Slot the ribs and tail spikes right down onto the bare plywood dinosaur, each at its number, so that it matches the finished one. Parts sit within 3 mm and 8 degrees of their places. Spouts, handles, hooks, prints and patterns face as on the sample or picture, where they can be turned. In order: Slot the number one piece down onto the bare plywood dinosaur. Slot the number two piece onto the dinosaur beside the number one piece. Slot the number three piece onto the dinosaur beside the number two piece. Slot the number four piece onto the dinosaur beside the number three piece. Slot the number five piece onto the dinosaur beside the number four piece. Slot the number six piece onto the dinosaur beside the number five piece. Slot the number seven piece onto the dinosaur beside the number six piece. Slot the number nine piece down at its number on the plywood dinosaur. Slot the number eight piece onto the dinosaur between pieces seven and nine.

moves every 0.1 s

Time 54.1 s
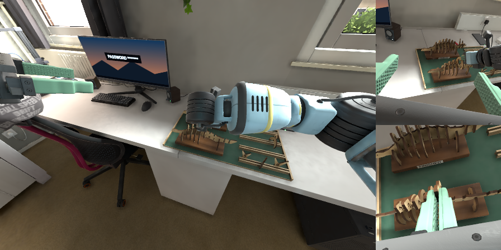C540 R519584350522574564595500468004e583540298 L443526318561537570575500434110e370566251

hold
R500504500
R500508499
R500510499
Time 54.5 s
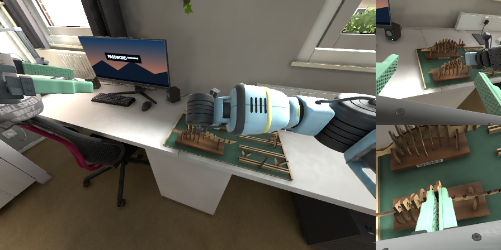C540 R519586350522574563595500468004e582541298 L443526318561537570575500434110e370566251

R500511500499500501500
R500513501
R501514502498500501500e500503500
R502514502
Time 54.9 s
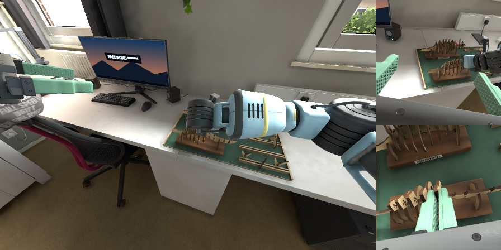C540 R519590350521575563595500468004e583543298 L443526318561537570575500434110e370566251

R502513501498500500500
R502509501
hold
hold
R501502500
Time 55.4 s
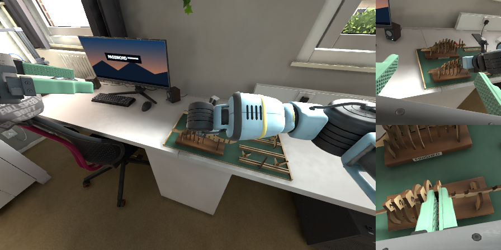C540 R519593350520576562595500468004e583544298 L443526318561537570575500434110e370566251

R500500500500500500510
R500499499500500500506
R500497500
R500488500
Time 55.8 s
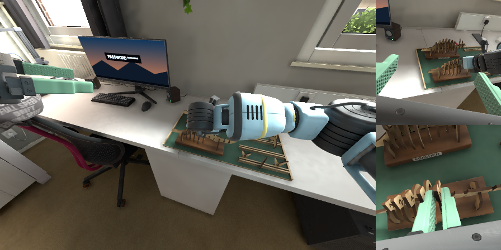C540 R519592350520576562595500468010e583544298 L443526318561537570575500434110e370566251

R503478500500500500526
R514471500500498500500
R526471500500496500500
R539479501500496500500
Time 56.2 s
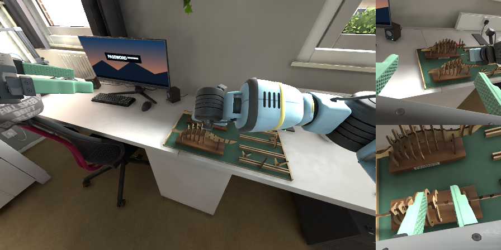C540 R525582350519576563596500471036e589539296 L443526318561537570575500434110e370566251

R546489501500495500500
R550498501500495500500e547497477
R550503501500495500500
R550506500500495499500
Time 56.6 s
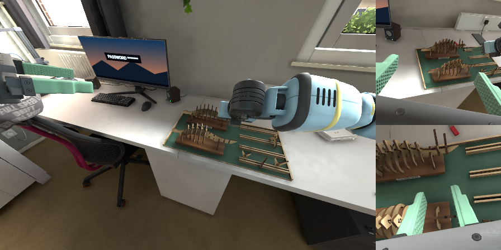C540 R545579350514576564598501478036e609537286 L443526318561537570575500434110e370566251

R550508500500495499500
R550509501500495500500
R549511500500495500500
R549512500500495500500e531504465
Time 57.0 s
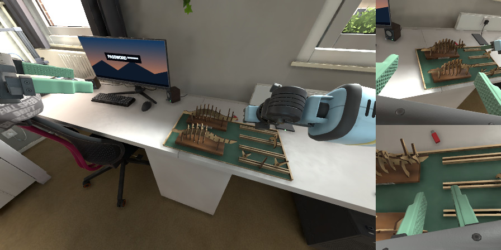C540 R564582350510576565599500485036e626541272 L443526318561537570575500434110e370566251

R548512500500495500500
R549512501500495500500
R548513500500495500500
R546514500500495500500
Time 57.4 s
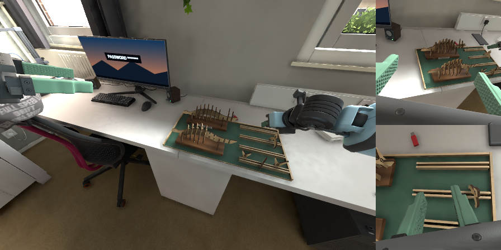C540 R585588351505575565600500492036e637543257 L443526318561537570575500434110e370566251

R541515500500495500500
R532515500500497499500
R521513500500498499500
R509508500
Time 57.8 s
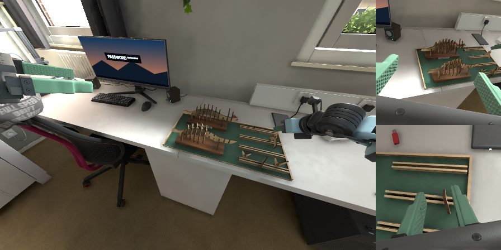C540 R601594350501575566600499499036e641545249 L443526318561537570575500434110e370566251

R503503500
hold
hold
R500515500500499501490
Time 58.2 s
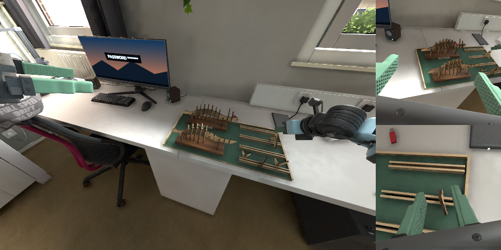C540 R602595351501575566600500499036e641545249 L443526318561537570575500434110e370566251

R500529500
R500528500e498504504
R499517500e499499503
R500507500e499499502
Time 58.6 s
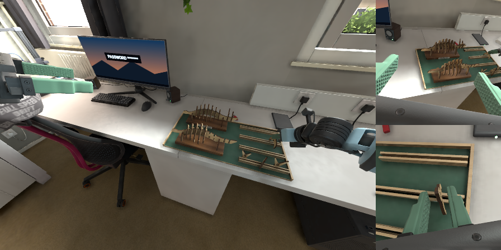C540 R602606350500576566600500500026e640547250 L443526318561537570575500434110e370566251

R500502499e500501500
hold
R500501500499500500474
hold
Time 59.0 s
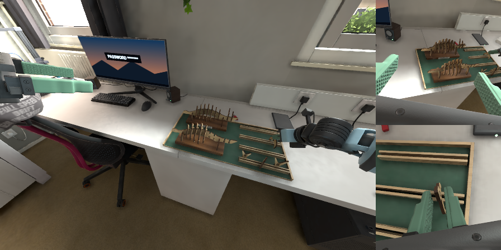C540 R602606350500576565600500500011e640547250 L443526318561537570575500434110e370566251

hold
hold
R500497500
R499487500
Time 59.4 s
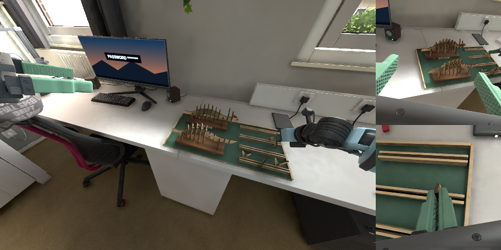C540 R602605350500576565600500500004e640547250 L443526318561537570575500434110e370566251

R496476500
R481472499500502500500
R464473499500504500500
R453477499500506500500
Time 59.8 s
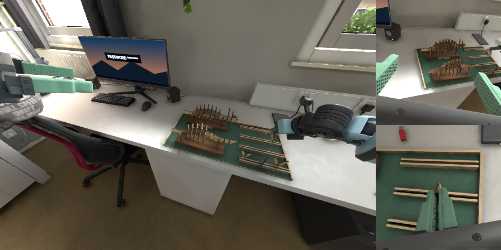C540 R591593350502576565600500496004e639545253 L443526318561537570575500434110e370566251

R449481499500507500500e481493534
R448483499500507500500e477492537
R448484499500506500500e473493538
R447485499500506500500e467493540
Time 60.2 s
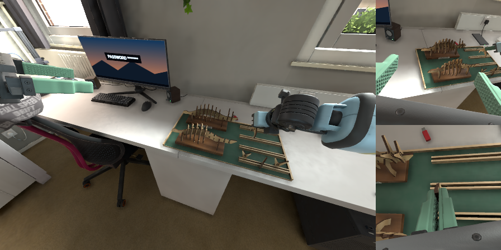C540 R569586349509576565599500486004e630542268 L443526318561537570575500434110e370566251

R447486499500506500500e465492538
R447488499500506500500e459494538
R447488499500506500500e455492536
R446490498500506500500
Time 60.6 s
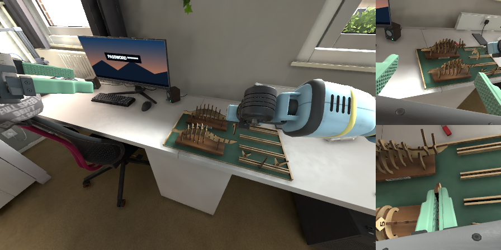C540 R546581349515576564597500477004e613539284 L443526318561537570575500434110e370566251

R446493498500506500500
R449501498500506500500
R455507499500505500500
R470513499500504500500e468504512
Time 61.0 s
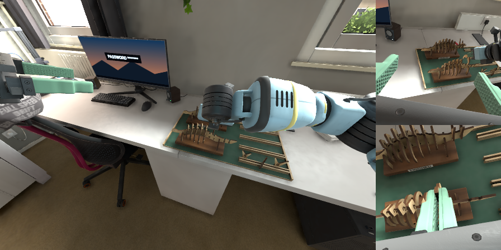C540 R526582348520576562595500469004e592539295 L443526318561537570575500434110e370566251

R486516499e485503505
R496511500e494505502
R499504500e500502500
hold
